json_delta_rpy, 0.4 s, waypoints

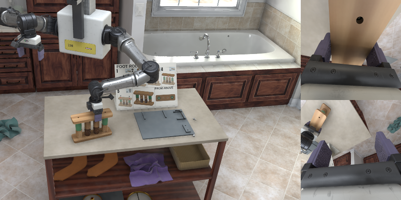R 590 -49 509, 0 0 -100, 0 -100 0, 94. L 487 248 142, 0 0 -100, 79 61 0, 70. Base. Camera 1970 786 1281, -83 -13 -54, -21 97 9

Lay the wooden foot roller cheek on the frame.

{"right": {"position": {"x": -0.1, "y": 0.2, "z": 0.3}}, "left": {"position": {"x": 0.3, "y": -0.4, "z": -2.4}, "rotation": {"roll": -0.1, "pitch": -0.1, "yaw": 0.5}, "grip": 0.62}, "base": {"forward": 0.1, "left": -0.1, "turn_left": 0.0}}
